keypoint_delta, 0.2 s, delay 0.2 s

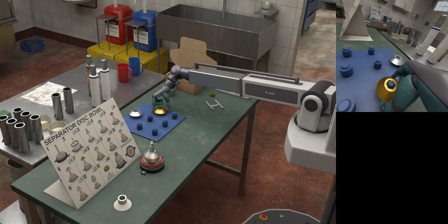R -33 1046 1804, 5 93 -38, -99 -1 -14, 39, tips 15 5 122, 16 84 123, 7 34 83, -8 31 75, -18 31 66. Base. Camera 1077, 1 51 86, 100 -1 0

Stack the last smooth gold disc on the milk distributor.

R500496499485500499515500503t500506500i500495501m500500497r500499496l501500498
